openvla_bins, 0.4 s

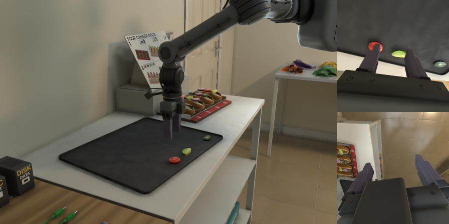R 719 -539 1608, 0 95 32, 97 7 -23, 94. L 14 71 1149, 1 95 33, 48 -29 83, 55. Base. Camera 529, 0 -95 -32

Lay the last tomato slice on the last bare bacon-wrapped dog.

128 128 128 128 128 128 255 124 150 97 128 128 128 149 128 128 128
